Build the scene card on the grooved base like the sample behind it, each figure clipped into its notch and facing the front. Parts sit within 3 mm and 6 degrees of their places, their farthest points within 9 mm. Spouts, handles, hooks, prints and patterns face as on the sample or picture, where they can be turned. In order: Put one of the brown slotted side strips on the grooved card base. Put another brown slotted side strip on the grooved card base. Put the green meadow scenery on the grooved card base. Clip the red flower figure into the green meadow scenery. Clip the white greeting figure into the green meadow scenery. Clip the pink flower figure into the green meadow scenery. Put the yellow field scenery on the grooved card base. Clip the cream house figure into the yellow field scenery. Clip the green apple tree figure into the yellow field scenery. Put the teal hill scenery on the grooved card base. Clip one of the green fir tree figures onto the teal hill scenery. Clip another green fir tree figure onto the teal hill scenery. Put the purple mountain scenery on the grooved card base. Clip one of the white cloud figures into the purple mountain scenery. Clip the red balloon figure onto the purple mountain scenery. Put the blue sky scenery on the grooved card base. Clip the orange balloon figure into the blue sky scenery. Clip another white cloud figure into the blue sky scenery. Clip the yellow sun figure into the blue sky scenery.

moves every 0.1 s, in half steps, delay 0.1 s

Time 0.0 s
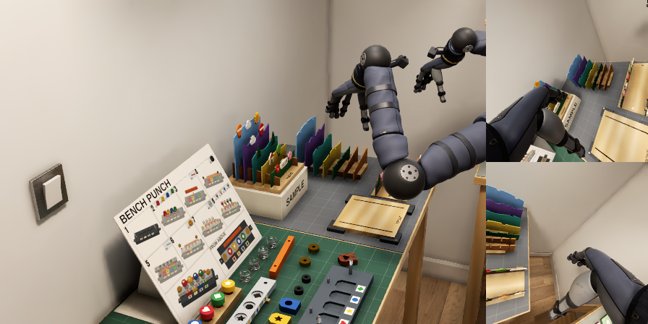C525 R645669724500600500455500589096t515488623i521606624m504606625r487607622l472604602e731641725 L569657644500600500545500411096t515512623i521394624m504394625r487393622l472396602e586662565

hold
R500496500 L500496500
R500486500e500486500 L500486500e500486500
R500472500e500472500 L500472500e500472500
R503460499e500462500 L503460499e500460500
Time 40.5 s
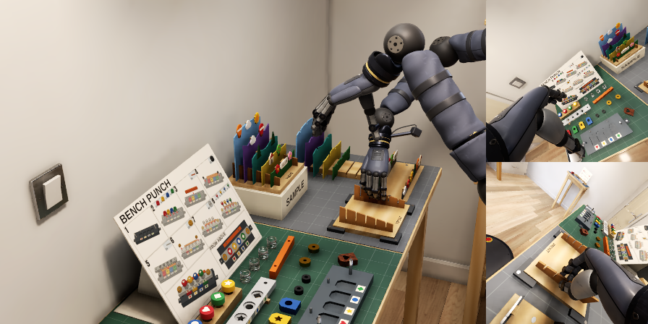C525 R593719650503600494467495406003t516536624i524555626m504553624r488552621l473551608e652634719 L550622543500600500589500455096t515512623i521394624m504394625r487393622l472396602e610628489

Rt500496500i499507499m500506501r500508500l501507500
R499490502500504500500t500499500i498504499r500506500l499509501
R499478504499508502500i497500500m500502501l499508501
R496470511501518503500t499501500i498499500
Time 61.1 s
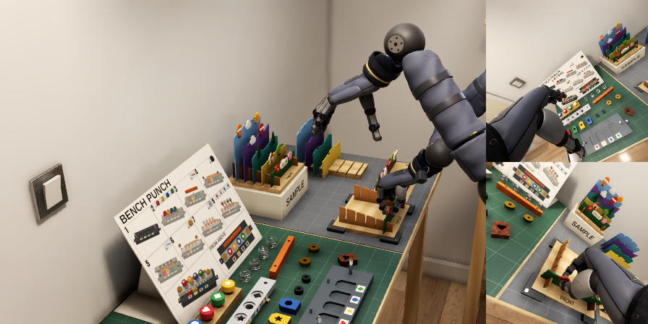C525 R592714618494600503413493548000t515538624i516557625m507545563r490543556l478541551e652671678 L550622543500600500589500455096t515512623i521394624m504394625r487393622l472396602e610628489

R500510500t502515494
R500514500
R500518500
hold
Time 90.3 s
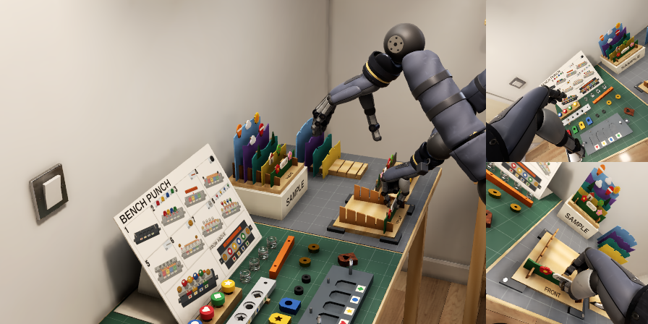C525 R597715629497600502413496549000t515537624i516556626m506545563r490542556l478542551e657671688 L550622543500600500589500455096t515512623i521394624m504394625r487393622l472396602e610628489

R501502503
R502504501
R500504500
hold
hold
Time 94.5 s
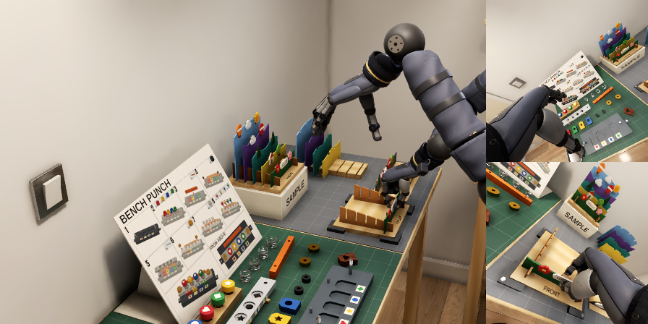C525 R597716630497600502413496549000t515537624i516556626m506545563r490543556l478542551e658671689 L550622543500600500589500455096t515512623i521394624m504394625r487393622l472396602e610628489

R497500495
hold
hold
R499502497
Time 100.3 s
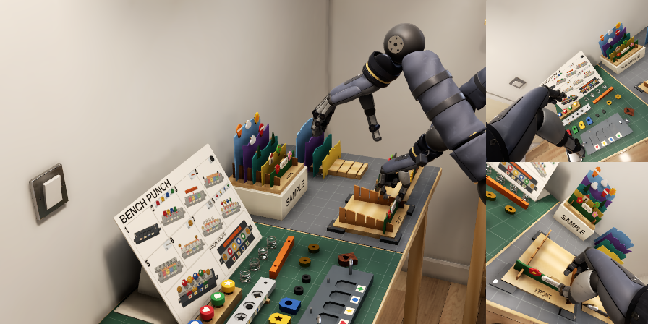C525 R597709635497600502413496548009t515529624i515565626m507543571r490541562l479539558e658668694 L550622543500600500589500455096t515512623i521394624m504394625r487393622l472396602e610628489

R508478596499496497500r500500502l500500501
R508486596499496497500m500501502r500500502e547464575
R508492596499496497500r500500502e550460572
R506498595e554460565
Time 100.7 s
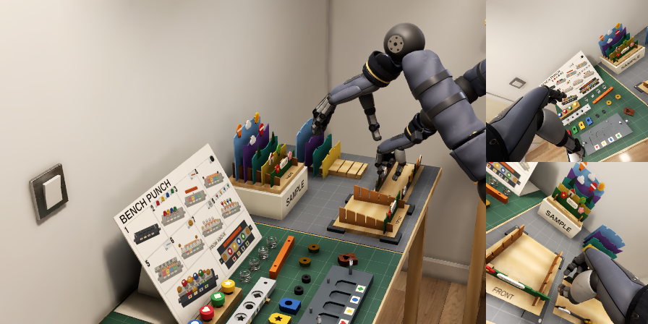C525 R599704655499600501411499546009t515529624i515564626m507543573r490541564l478539559e667661711 L550622543500600500589500455096t515512623i521394624m504394625r487393622l472396602e610628489

R507506591501498498500
R507510585500498500500
R505514561500498500500
R503516535
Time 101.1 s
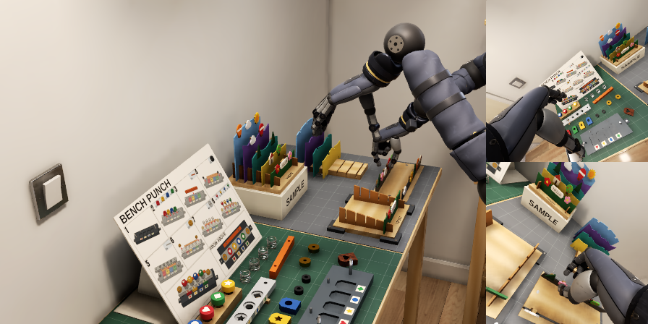C525 R600705675500600500410500544009t515529624i515564626m507543574r490541565l478539559e679653723 L550622543500600500589500455096t515512623i521394624m504394625r487393622l472396602e610628489

R501512515
R500508506
hold
hold
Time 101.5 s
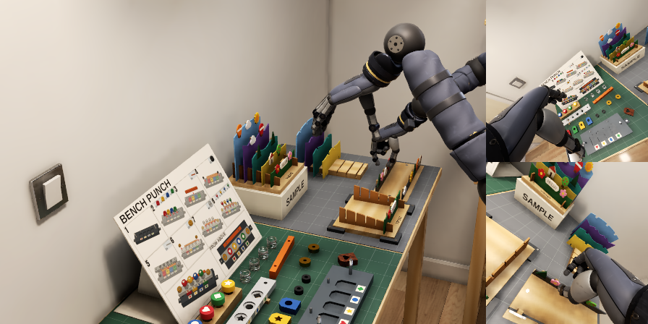C525 R600707680500600500410500544009t515529624i515564626m507543574r490541565l478539559e682652725 L550622543500600500589500455096t515512623i521394624m504394625r487393622l472396602e610628489

hold
hold
hold
R499514502
R497528503
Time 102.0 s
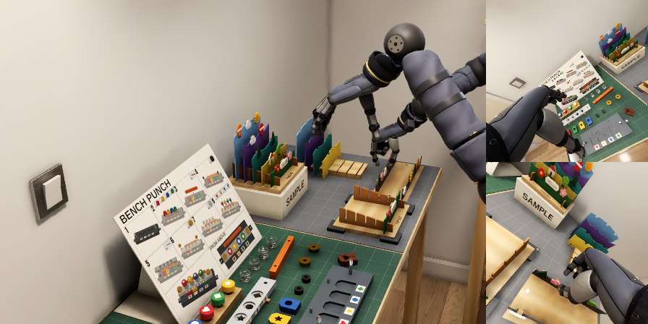C525 R600708680500600500410500544009t515529624i515564626m507543574r490541565l478539559e682653725 L550622543500600500589500455096t515512623i521394624m504394625r487393622l472396602e610628489

R497538503
R497540501t500504500i501494500
R499536502
R499528502t500504500i501493500e499504497
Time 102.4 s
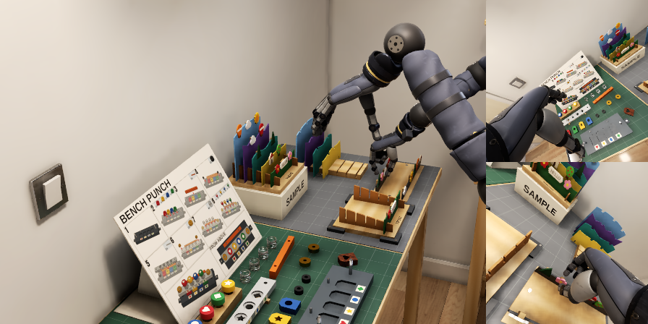C525 R600716681500600500410500544006t515531624i515561626m507543574r490541565l478539559e683655723 L550622543500600500589500455096t515512623i521394624m504394625r487393622l472396602e610628489

R500516500t500504500i501493500
R500504500500498500500t500504500
Rt500504500i500499499
Rt500502499i501494498
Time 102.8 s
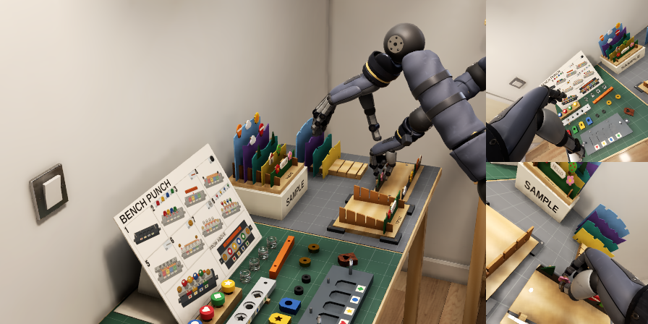C525 R599719681500600500410500543000t515535625i516557627m507543574r490541565l478539559e683656723 L550622543500600500589500455096t515512623i521394624m504394625r487393622l472396602e610628489

R501496498t501506498i502489497m500500498r500500499l501500499
R501484498t501509497i502484495m500500497r500500497l501500497
R500468494t501510497m500500497
R503456472500502500500m500500497r500500497l501500497
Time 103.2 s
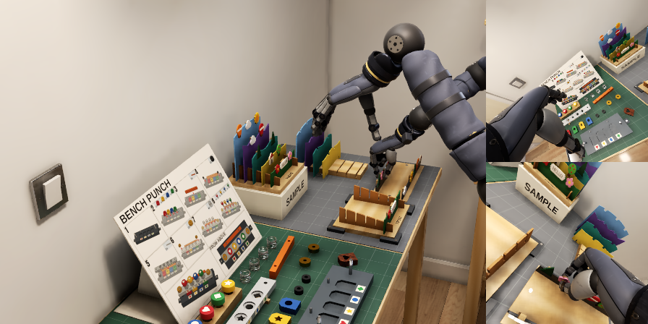C525 R599717681500600500410500543000t515536624i516555626m507544572r490541563l479540557e683655723 L550622543500600500589500455096t515512623i521394624m504394625r487393622l472396602e610628489

R505450447t501511496m500500497r500500497
R505458423502502501500m500500497l500500498
R504470408502502501500m500500497r500500497l500500498e447526457
R504484400500504500500e442530447
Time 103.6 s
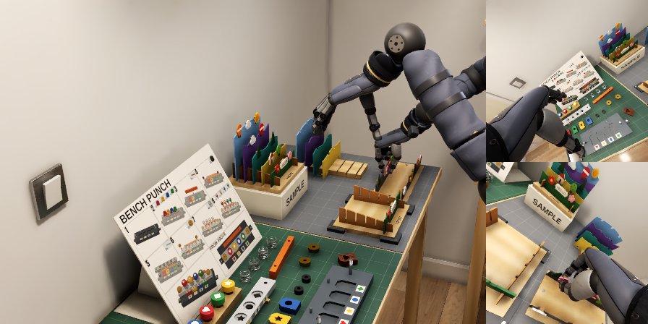C525 R601707667499600501410499544000t515535624i516555626m507544568r490540560l479540555e677657720 L550622543500600500589500455096t515512623i521394624m504394625r487393622l472396602e610628489

R504492400m500500497r500501497l500501498
R505504405502502501500
R505514417m500500497l500501498
R505518442m500501498r499501499
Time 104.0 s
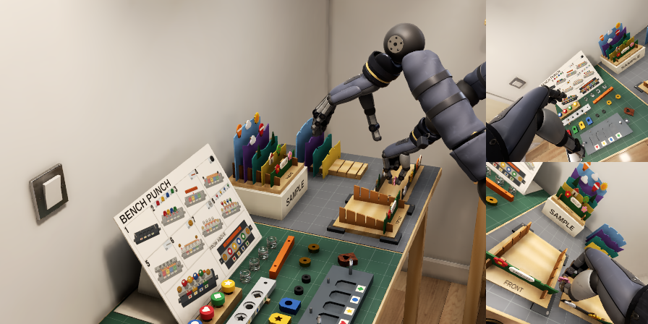C525 R601707646499600502411498546000t515535624i516555626m507544565r490541557l479541552e666665706 L550622543500600500589500455096t515512623i521394624m504394625r487393622l472396602e610628489

R501520471
R501516490
R501508496m500501499r500501499l500501499
R501502498
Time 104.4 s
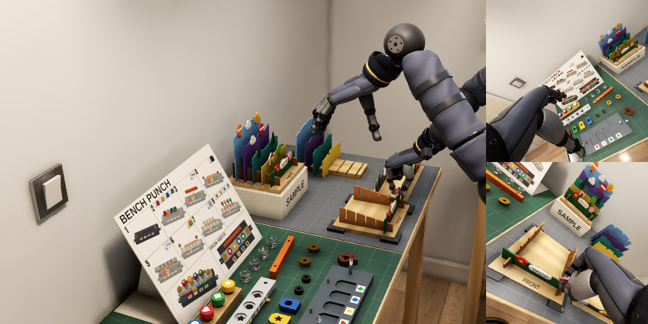C525 R602710640499600502411498546000t515535624i516555626m507545563r490542556l478541551e663669699 L550622543500600500589500455096t515512623i521394624m504394625r487393622l472396602e610628489

hold
hold
hold
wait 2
R502502501501498504500e501496509
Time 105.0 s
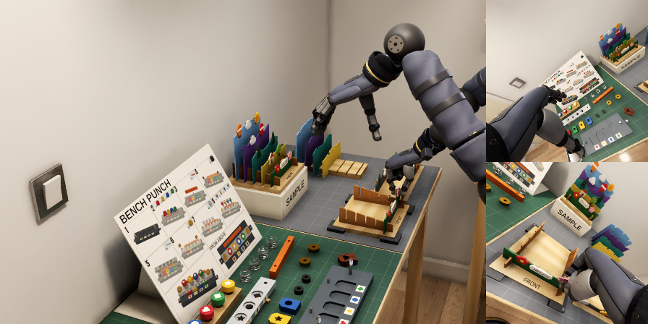C525 R602710640499600502411498546000t515535624i516555626m507546562r490543556l478542551e663669699 L550622543500600500589500455096t515512623i521394624m504394625r487393622l472396602e610628489

R502506501499496508500
R499508502
R499508502
R499508502
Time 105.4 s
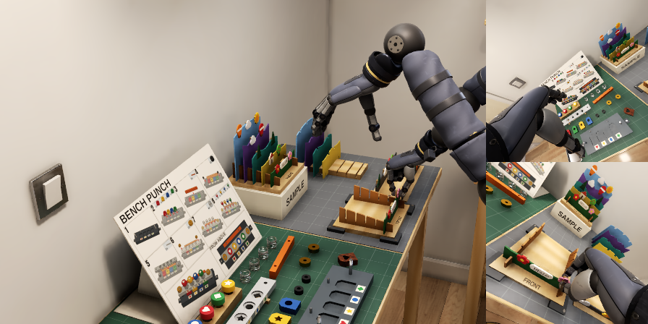C525 R602712640495600501411495544000t515535624i516555626m507546562r490543556l478542551e664668700 L550622543500600500589500455096t515512623i521394624m504394625r487393622l472396602e610628489

R497508501
R497512501
R500514500
hold
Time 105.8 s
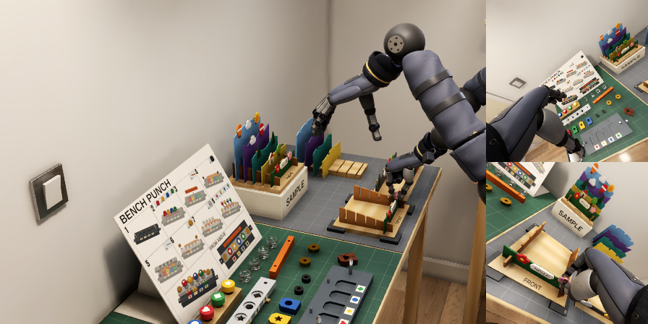C525 R601714640495600501411495544000t515535624i516554626m507546562r490543556l478542551e665669700 L550622543500600500589500455096t515512623i521394624m504394625r487393622l472396602e610628489

hold
hold
hold
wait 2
R502506501t502515495i503484494
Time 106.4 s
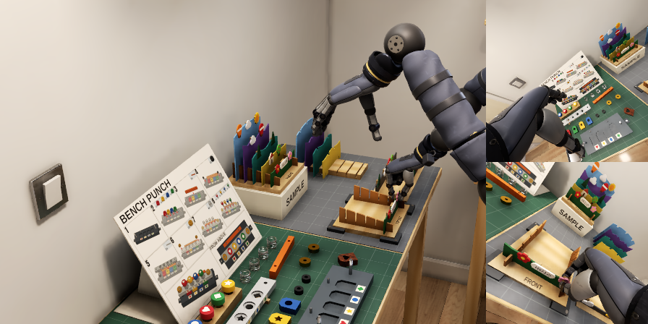C525 R602715640495600501411495544000t515535624i516554626m507546562r490543556l478542551e665669700 L550622543500600500589500455096t515512623i521394624m504394625r487393622l472396602e610628489

R503512499t502516495
R503516499i503483493r500501500
R503516499
hold
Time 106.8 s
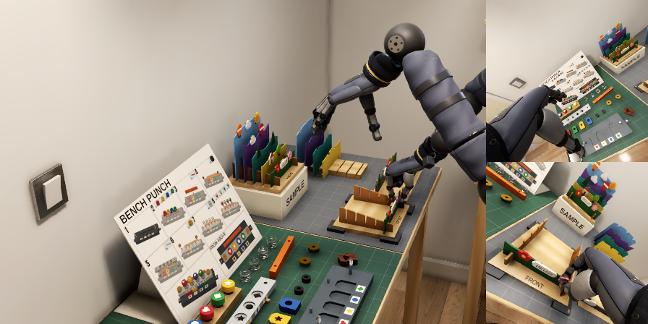C525 R602716640495600501411495545000t515536624i516554626m507546562r490543556l478542551e666670700 L550622543500600500589500455096t515512623i521394624m504394625r487393622l472396602e610628489

hold
R500510500
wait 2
R502506501t502511496i502487495
R502504501t501504499i501496499
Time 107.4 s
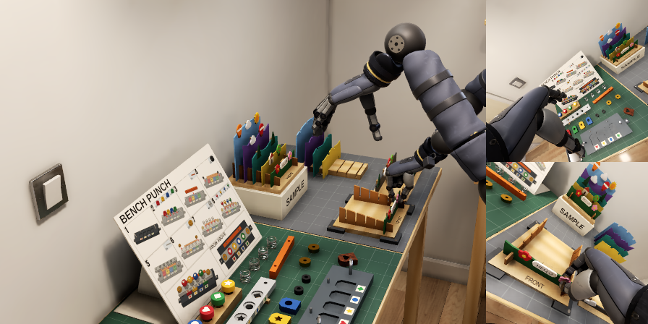C525 R602716640495600501411495545000t515536624i516555626m507546562r490543556l478542551e666670699 L550622543500600500589500455096t515512623i521394624m504394625r487393622l472396602e610628489

R500502500t500499500i500501500
Rt500498500i500502500
R500492500t500497500i500503499
R500480500t500496500i499503500
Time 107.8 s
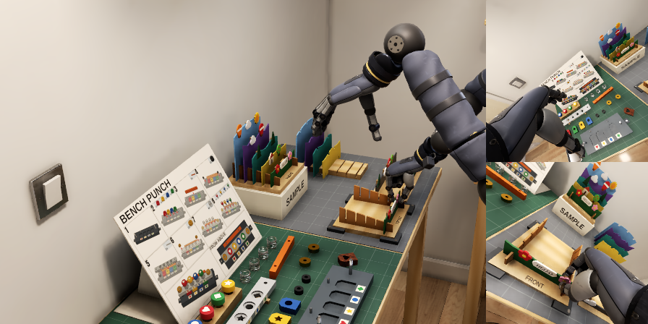C525 R602716640495600501411495545002t515534624i516557626m507546562r490543556l478542551e666670700 L550622543500600500589500455096t515512623i521394624m504394625r487393622l472396602e610628489

R500466500t500494500i499509499m500499505r500498504l500498504e487488506
R500460500t500497500i499507499m500498507r500499503l500499503
R500466500i500504499m500499504r500498506l501498505
R500476500m500498504r500499504
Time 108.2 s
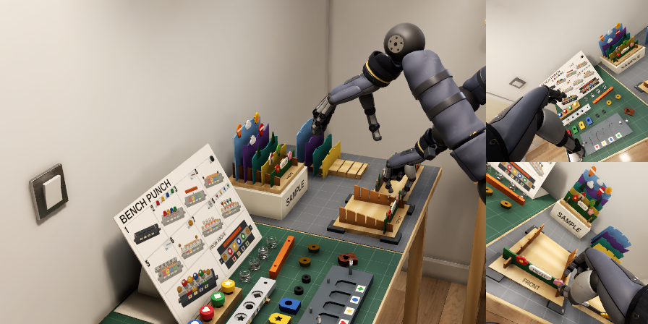C525 R602709640495600501411495544010t514529624i515564625m507544568r490542559l478540554e664668700 L550622543500600500589500455096t515512623i521394624m504394625r487393622l472396602e610628489

R500486500m500499504r500500504l500500502
Rr500500502l500500502
Rm499500502r500500502l501499502
Rm499501502r500500502l501499503
Ri500500501l500500501
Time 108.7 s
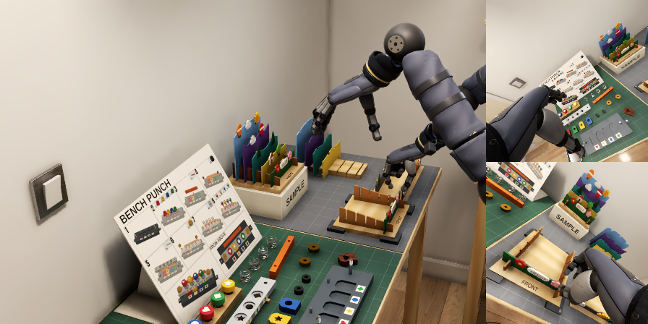C525 R602707640495600501411495544010t515529624i516565625m506543572r490541564l479539558e663667701 L550622543500600500589500455096t515512623i521394624m504394625r487393622l472396602e610628489

Rt500496501i499506502m500500505r500499502
Rt500483503i500516503m499501520r500497512l501498505
Rt500470502i503527501m498529545r498511541l501501526
Rt501467498i502531497m498553544r496544553l497524546
Rt501476496i502522496m499552526r497561539l491559538
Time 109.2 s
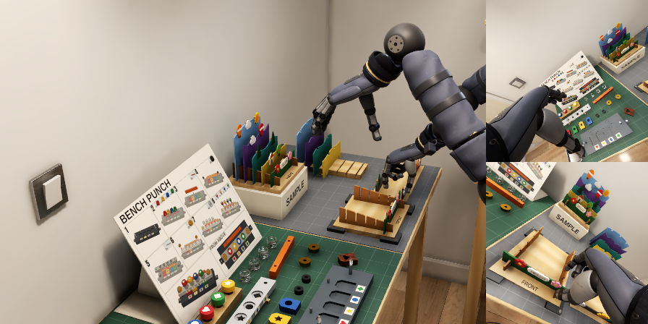C525 R602707640495600501411495544038t514512627i516583628m505547600r490538584l480536569e663667701 L550622543500600500589500455096t515512623i521394624m504394625r487393622l472396602e610628489

Ri504512497m500535506r500548513l492561514
Rm500517500r501526499l497535497
Rr500512498l501512495
R502498501t500504501i500493501m500496499r500498499l501494503
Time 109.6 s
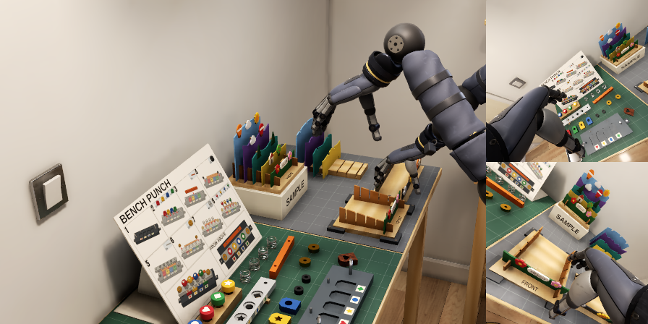C525 R602707640495600501411495544096t515488623i521605624m504604626r488601623l471599605e663667700 L550622543500600500589500455096t515512623i521394624m504394625r487393622l472396602e610628489

R499490504t500511501i500484501m500489500r500489500l501490504
R496482513t500514501m500488500r500488500l500489504
R488478530501498503500t500513500i500489500m500488500r500488500l500487501
R483478545503498503500t500512500i500488500m500488500r500489500l499491500
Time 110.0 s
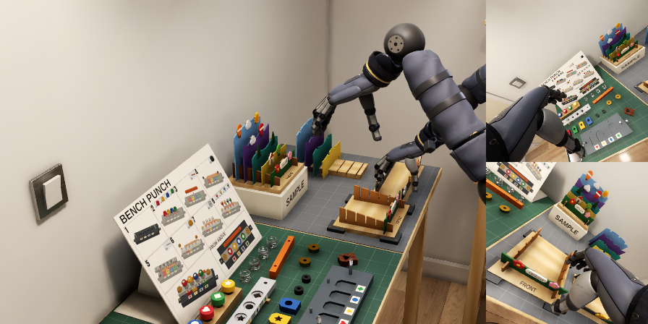C525 R601705641495600501411495544080t515499625i521591625m504595625r488594622l473588610e663667701 L550622543500600500589500455096t515512623i521394624m504394625r487393622l472396602e610628489

R478480560503498505500t500512500i500488500m500488500r500488500l499494499e511470542
R473484569503498505500t500512500i500488500m500488500r500488500l500492499e518468548
R471488573503498505500t500511500i500488500m500488500r500488500l500490500e521470545
R471492573503500505500t500510500i500488500m500488500r500488500l500489500e524472542
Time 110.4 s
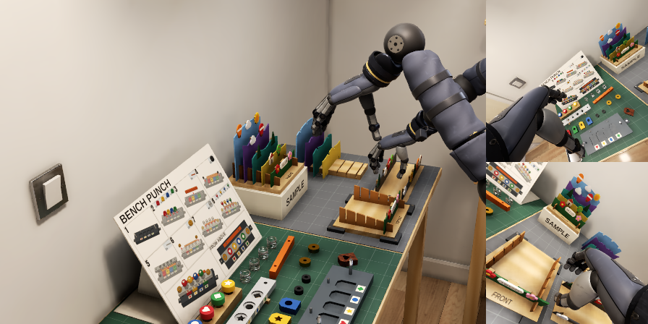C525 R596700653492600503410491543049t515514625i521577625m504580625r488579622l472576609e666661710 L550622543500600500589500455096t515512623i521394624m504394625r487393622l472396602e610628489

R471494573502500507500t500510500i500488500m500488500r500487500l500495500e525472538
R471496573502498507500t500510500i500494500m500489500r500494500l500495500
R471496573503498505500t500510500i500496500m500495500r500494500
R471498575504498506500t500504500m500496500
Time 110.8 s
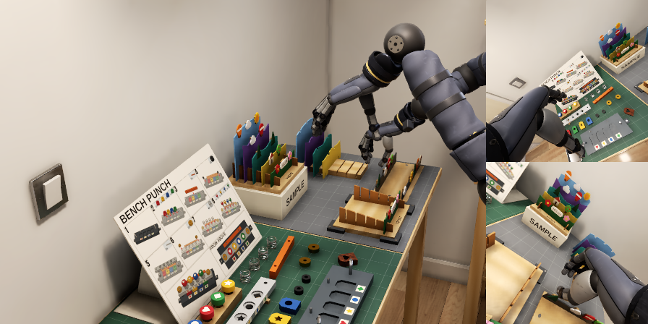C525 R589699670487599505410487542022t515526625i521562626m504564625r488565622l472566609e671655719 L550622543500600500589500455096t515512623i521394624m504394625r487393622l472396602e610628489

R471500573504498506500i500498500m500499500
R469502572503498505500t500505498i500497499m500497499
R469504572502498507500t500502500i500500499m500499500e516478520
R471504573502498507500i500501500e513478519
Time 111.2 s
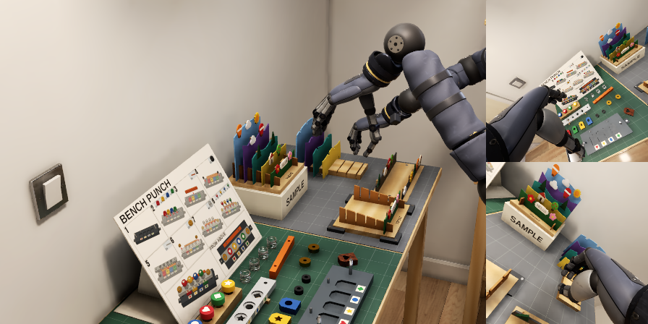C525 R583699684484598507410483540015t515531625i521560626m504561625r488561622l472564610e676650724 L550622543500600500589500455096t515512623i521394624m504394625r487393622l472396602e610628489

R471504573503498505500e510482514
R469506572503500505500e508488509
R469508572503500505500e504488508
R470512570503500505500
